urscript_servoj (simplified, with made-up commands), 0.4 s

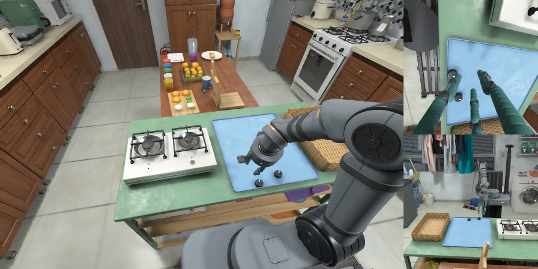R joints 87 -98 6 137 -27 29 60, 373 -139 104, 25 -9 -96, 63 77 9, 48. Torso joints 715. Base. Head -10 47. Camera 18 155 729, 67 -12 -73, -17 -98 0
servoj([1.5103, -1.7057, 0.1075, 2.3885, -0.4630, 0.5034, 1.0557])
rq_move(159)
set_torso([0.715])
set_base([0.000, 0.000, 0.0000])
set_head([-0.1746, 0.8192])

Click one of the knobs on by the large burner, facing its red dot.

servoj([1.4733, -1.4752, 0.2040, 2.3349, -0.1913, 0.6459, 0.3195])
